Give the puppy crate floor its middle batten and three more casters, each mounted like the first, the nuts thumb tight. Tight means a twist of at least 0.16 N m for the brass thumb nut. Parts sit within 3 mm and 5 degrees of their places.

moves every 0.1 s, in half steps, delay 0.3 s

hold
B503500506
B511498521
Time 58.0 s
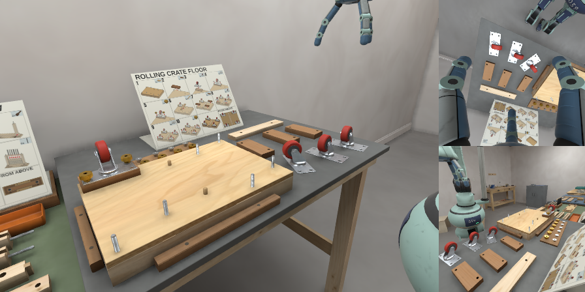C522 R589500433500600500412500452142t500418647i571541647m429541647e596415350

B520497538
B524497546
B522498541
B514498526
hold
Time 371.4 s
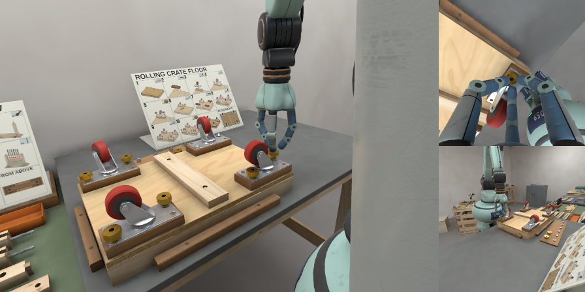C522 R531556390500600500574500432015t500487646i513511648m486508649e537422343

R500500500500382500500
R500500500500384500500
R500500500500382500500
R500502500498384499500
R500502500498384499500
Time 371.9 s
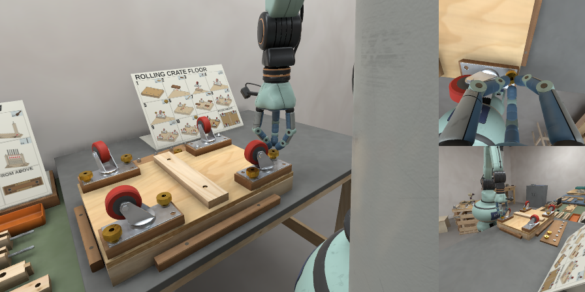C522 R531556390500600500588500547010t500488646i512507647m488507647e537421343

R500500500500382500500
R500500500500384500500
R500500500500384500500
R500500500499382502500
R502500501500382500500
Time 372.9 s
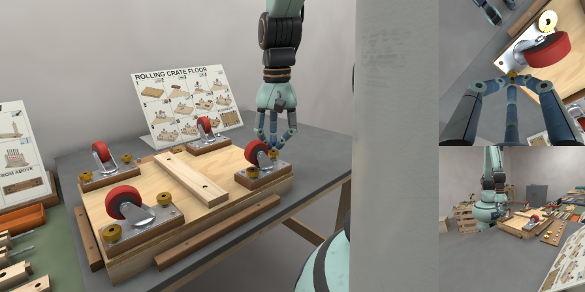C522 R531556390500600500414500551010t500488646i511507647m488507647e537421343

R498500499500382500500
R500500500500384500500
R500502500500382500500
R500504500500382500500
R500508500500390500500
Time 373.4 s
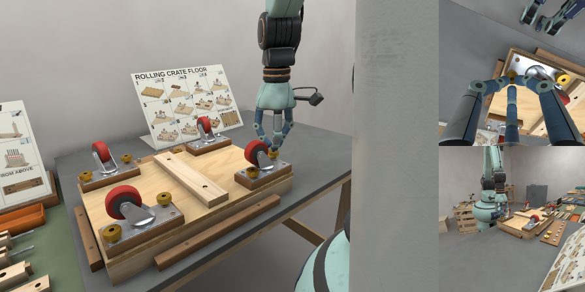C522 R531556390500600500417500445010t500488646i511507647m488507647e537421343

R500514500500432500500
R500516500500484500500
R500510500500546500500
R500508500500596500500
R500508500500616500500
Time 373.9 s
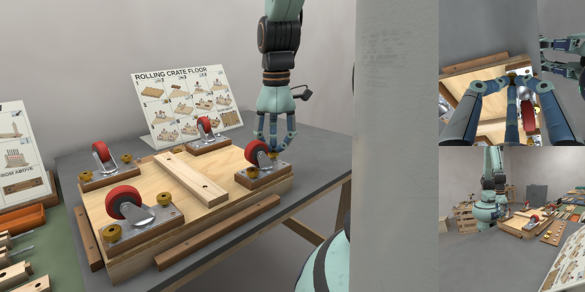C522 R531558390500600500487500401010t500488646i512507646m489507646e536422345

R500508500500618500500i499500500
R500508500500622500500
R500508500500622500500t500499500
R500508500500620500500
R502508501500618500500i498500501m500499501
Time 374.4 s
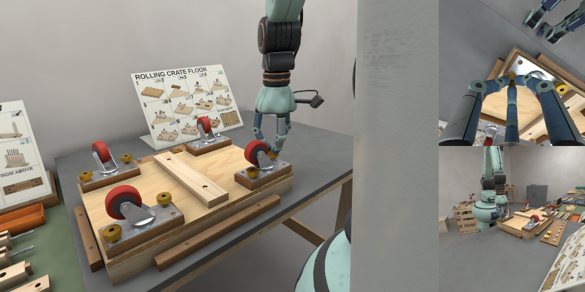C522 R531558390500600500409500459010t500488646i512506646m489507646e537422345

R502508501500620500500
R502508501498620499500t500501500
R502510501498620499500
R502510501500620500500
R503510499500622500500
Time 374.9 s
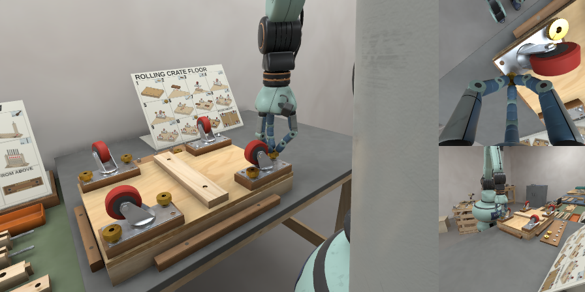C522 R531558390500600500416500555010t500487647i512506647m489507647e537422345

R503510499498620499500i498502500
R503510499498620499500
R501510498498618499500i498503500
R501510498498620499500
R501510498500620500500i498503500
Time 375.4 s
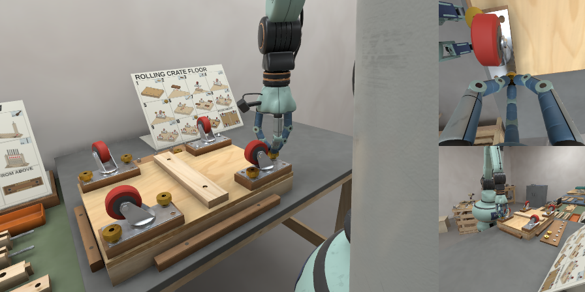C522 R531558390500600500513500599009t500487647i512505647m489506647e537422345

R500510500500620500500
R500510500500620500500t500499500
R500508500500622500500m498500501
R500508500500620500500i499502501
R499508502500620500500t500499501i500502501
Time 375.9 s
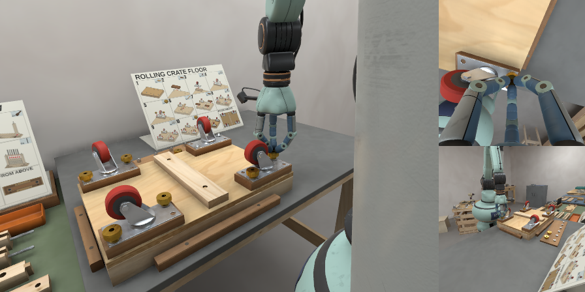C522 R531559390500600500598500520008t500488646i510506646m490506646e537422345

R499508502500620500500
R500508500500620500500
R500510500500612500500i501502501m498500501
R500510500500572500500i502502501
hold
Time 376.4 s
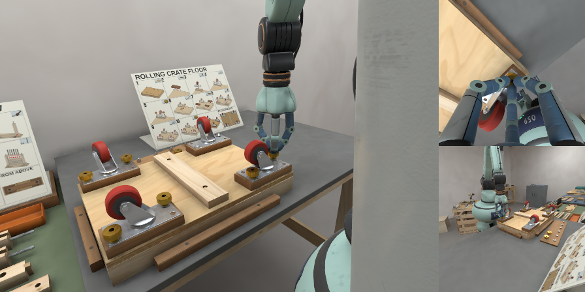C522 R531559390500600500561500421008t500488646i509507646m489507646e537422345

hold
Ri503502501
R500508500
R500502500t500498501
R500496500499494497500i503501501
R500492500501454498500
R500490500500408500500t500501500i500499500m500499500
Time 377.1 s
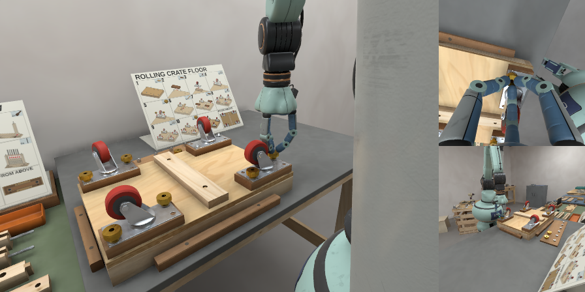C522 R531559390500600500534500406009t500488647i511507646m489507647e537422345

R500494500500388500500m501500500
R500498500500382500500m501500499
R500500500498382499500i499499500
R500500500498382499500
R500500500499384502500
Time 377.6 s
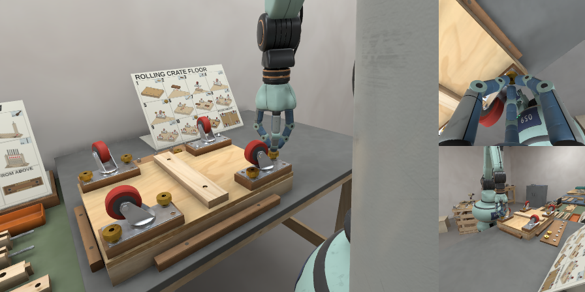C522 R531557390500600501592500460010t500487647i512507647m488506647e537422343

R500500500499384502500
R500500500500382500500
R500500500500382500500
R500500500500382500500
R500500500500382500500
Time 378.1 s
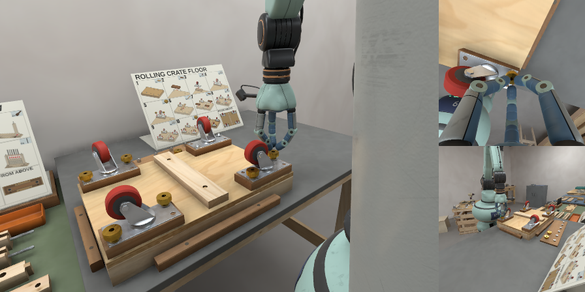C522 R531557390500600500576500565009t500488647i511507647m489506646e537422343

R500502500498384499500
R500502500498384499500
R500500500500382500500
R500500500500384500500
R500500500500384500500
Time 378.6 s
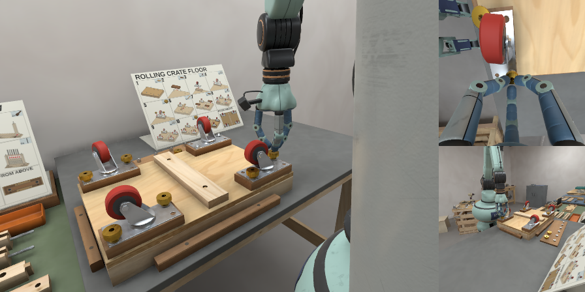C522 R531557390501600500474500597009t500488647i511507647m489506646e537422343

R500500500500382500500
R500500500500384500500
R500500500498382499500
R500500500498382499500
R500500500500382500500
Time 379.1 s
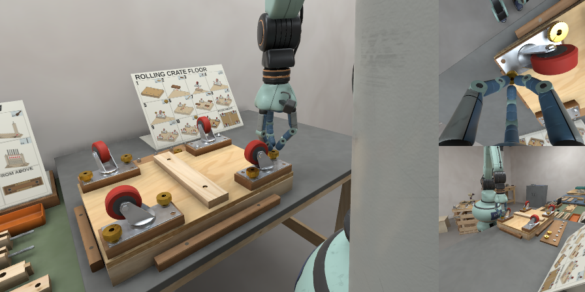C522 R531557390500600500402500520009t500488647i511507647m489506646e537422343

R500500500500382500500
R500500500500384500500
R500504500500384500500
R500508500500390500500
R500514500500432500500
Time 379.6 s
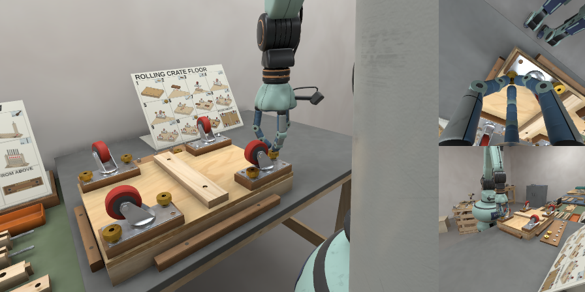C522 R531557390500600500440500420009t500488647i511507647m489506646e537422343

R501516498500486500500
R500510500500546500500
R500510500500594500500t500500499
R500510500500616500500
R500510500500620500500m501501501
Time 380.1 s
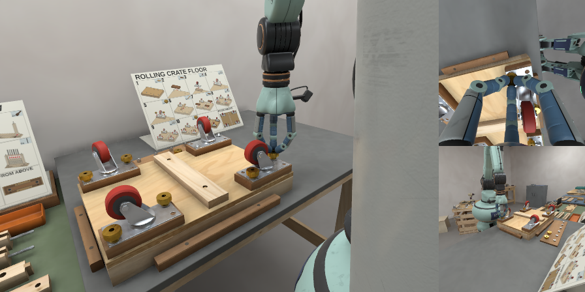C522 R531559390500600500474500404009t500487647i511506646m489506646e536423345

R501510503500622500500i501501501
R501510503501622498500
R502510501501622498500i501502501
R500510500500620500500
R500510500500620500500m499500501
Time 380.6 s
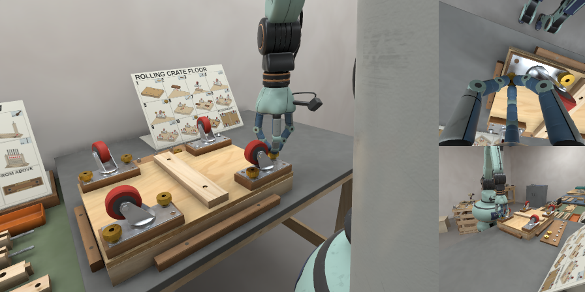C522 R531559390500600500402500480009t500487646i511506646m490507646e536423345

R502510501500620500500m499500502
R502510501500620500500i500503502m498500502
R500510500500620500500
R501510498498620499500t500501500i499503502
R501510498498622499500i499504502
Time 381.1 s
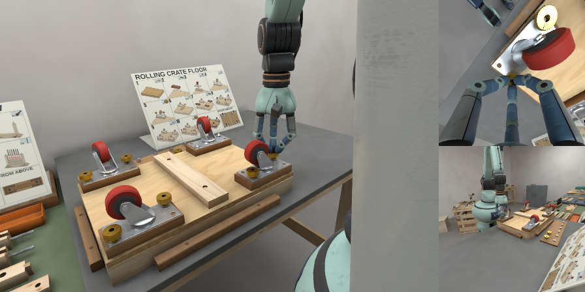C522 R531559390500600500431500572009t500487646i512505646m490506646e536423345

R500510500500620500500m497500502
R501510498500620500500
R501512498500618500500i500505502
R501512498500622500500m497501502
R501512498500620500500
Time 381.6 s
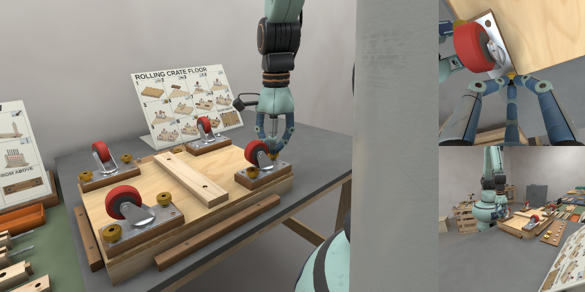C522 R531559390500600500545499589009t500487647i511505647m490506647e536422345

R500512500497620501500t500501500
R500512500499618502500i500506501m496501502
R501512498500622500500
R501512498500622500500i501506501
R500512500500620500500m496501501
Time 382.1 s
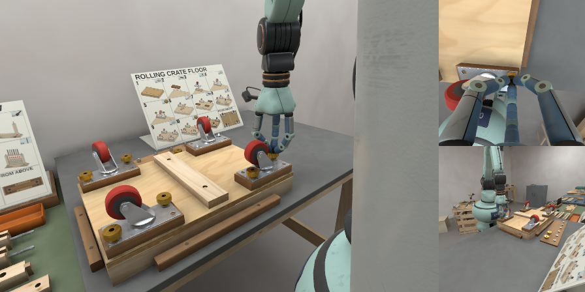C522 R531559390500600500600500499008t500487647i510505647m489506647e536423345

R500512500500620500500
R500512500500610500500
R501510498500570500500i503504502m496500502
hold
Ri503503502
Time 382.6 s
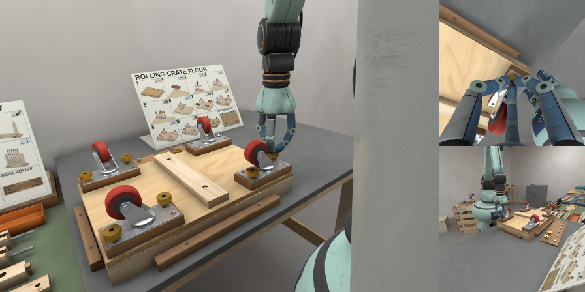C522 R531559390500600500544500410009t500487647i510507646m489507646e536423345

Ri504503502
R500508500
R500502500m496500503
R500494500500494500500t500500499i504503503
R500492500500454500500
R500492500500410500500i500499500m499500500
R500494500500390500500i498497498m502500498
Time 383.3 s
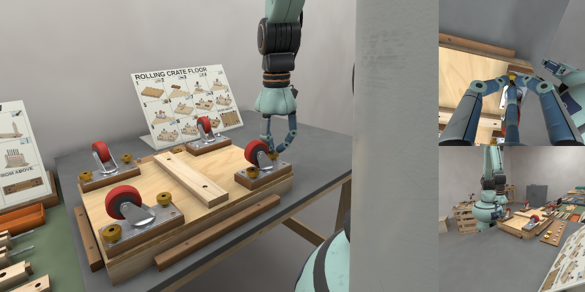C522 R531558390500600500536500407012t500487647i512509648m487506648e537422345

R500498500500384500500m503500498
R500500500500384500500t500500501i498498499
R500500500500384500500
R500500500500384500500
R500500500498386499500
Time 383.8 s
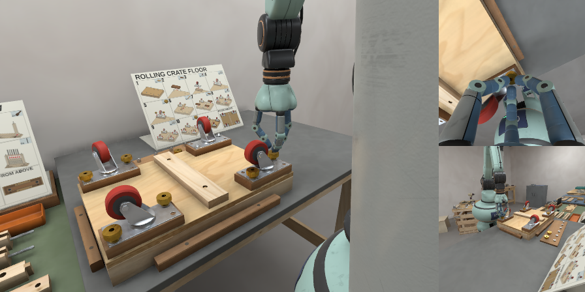C522 R531557390500600500595500469011t500487646i512507647m488506647e537422343

R500500500498386499500
R500500500500384500500
R500500500500384500500
R500500500500386500500
R500502500500386500500
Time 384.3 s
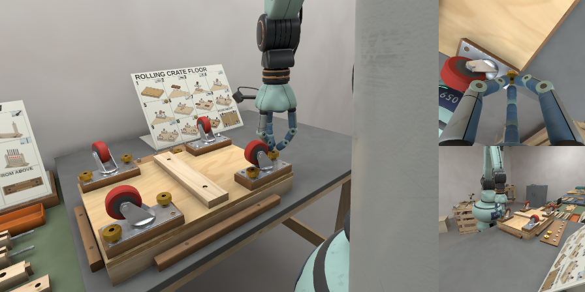C522 R531557390501600500562499579010t500487647i511507647m488507647e537422343

R500502500498384499500
R500500500498384499500
R500500500500384500500
R500500500500384500500
R500500500498386499500
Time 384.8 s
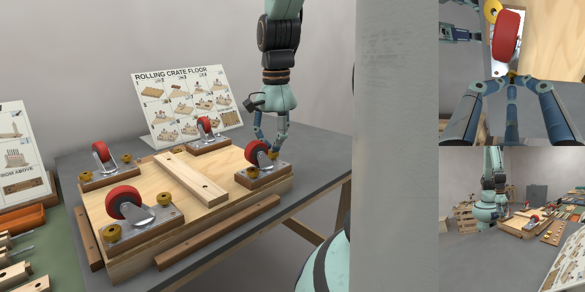C522 R531557390501600500458500591010t500487647i511507647m488507647e537422344

R500500500498384499500
R500502500500384500500
R500504500500384500500
R500508500500392500500
R500512500500432500500
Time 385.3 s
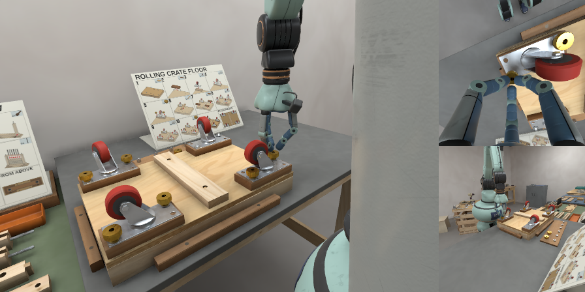C522 R531557390500600500400500503010t500487647i511507647m488507647e537422344

R500514500500486500500
R500510500500544500500
R502510501500588500500m501500500
R502510501500608500500
R500510500500612500500
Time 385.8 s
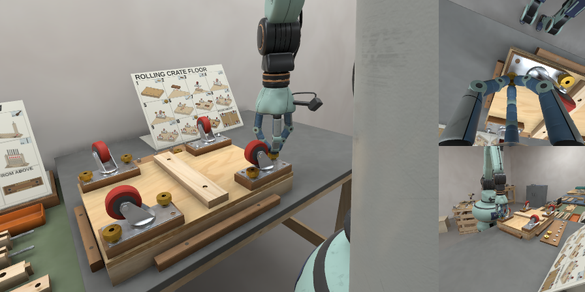C522 R531559390500600500406500466009t500487647i511506646m489506646e536423345

R500510500500612500500
R502510501500612500500m500500501
R502510501498612499500t500501499i500502501
R500510500498612499500
R501510498500610500500
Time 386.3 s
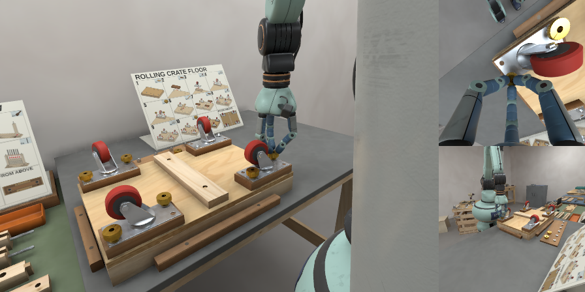C522 R531559390500600500422500563009t500487647i511505646m489506646e536423345

R501510498500612500500i499504501
R501510498500612500500i499505502m498498502
R502510501498614499500i499506502m497497502
R501510498498612499500i500506502
R501510498500612500500t500502499i500507502
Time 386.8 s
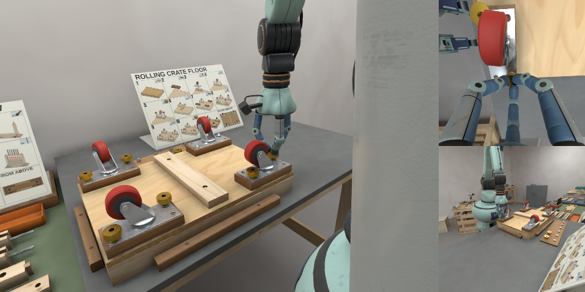C522 R531559390500600501515499599009t500486647i511503646m493510646e536423345

R501510498500612500500t500502499i500508502m493497502
R501510498500604500500t500502499i501509503m492497503
R501510498500568500500m491496503
Rt500502499i502509503m490496503
Ri503509503m489496503
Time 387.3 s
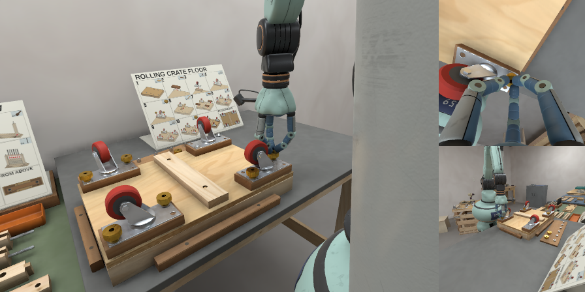C522 R531559390501600500588499547007t500487647i510504645m494509645e536423345

Ri504510503m488496503
R502508496497502501500t500496499i510513503m482498503
R503500495t500487500i519518503m473503503
R503490495497502501500t500486500i521518502m473506502
R502482496t500491501i515508501m484507501
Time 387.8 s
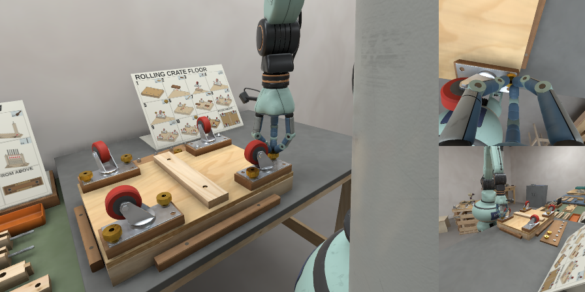C522 R531559391501600501596499530006t500487646i509505645m492507645e536423345

R500480500i502496499m502504499
R500490500i496492499m509502499
Ri495493499m510501499
hold
hold
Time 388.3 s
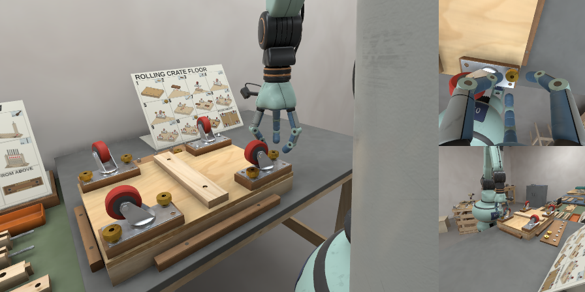C522 R531556390500600499596500529045t500474647i527519648m470513648e537421343

hold
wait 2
R499512502
R499524502
R499528502502500501500
R497526501
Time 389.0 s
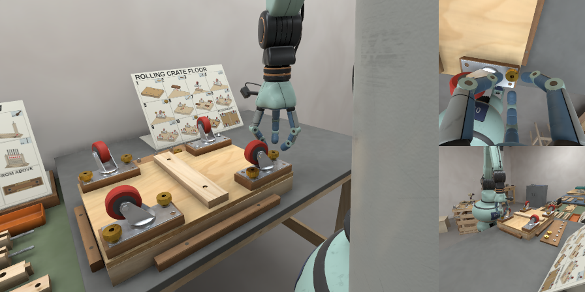C522 R531556390500600499596500529037t500474647i523514647m477513647e537422343

R498516499
hold
hold
Rt500505500i495497500m505497500
hold
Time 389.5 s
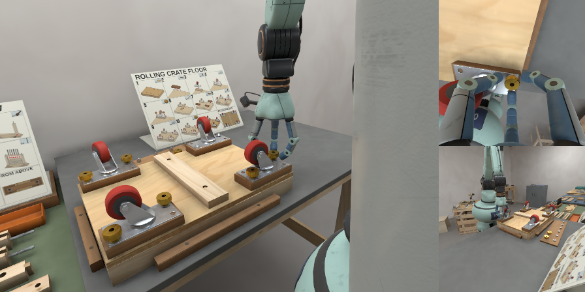C522 R531562390500600500596500529037t500474647i523514647m477513647e536424348

Rt500505500i495497500
Rt500505500i495497500m505497500
Rt500505500i495497500m505497500
Rt500503500i499499500m501500500
Rt500509495i487492493m512493493
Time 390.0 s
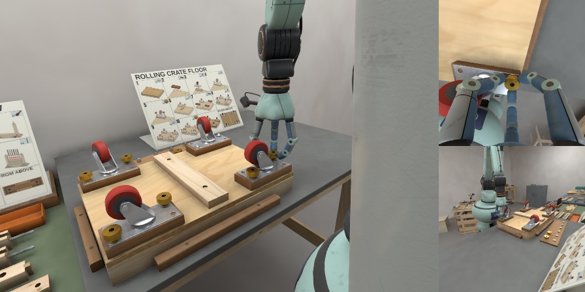C522 R531562390500600500596500529025t500480647i518511647m482510647e536424348

Rt500518490i476486484m524486484
R500500500500502500500t500525485i468481476m531482476
R500500500500510500500i469482477m530483478
R499498502500518500500
R499498502500520500500i469483478
R501498503500520500500i469484478m528481479
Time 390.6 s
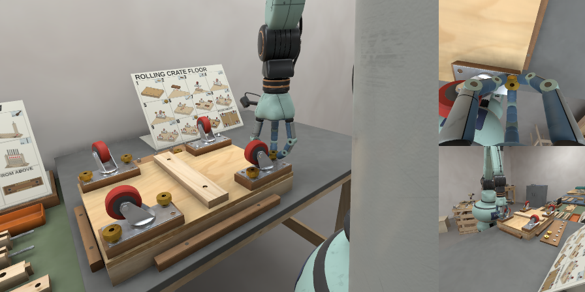C522 R531562390500600500596500527020t500482646i516509646m484509646e536424348

R501498503500520500500
R499498502501520498500
R499498502501518498500i468486478m527480479
R501498503500516500500
R501498503500516500500
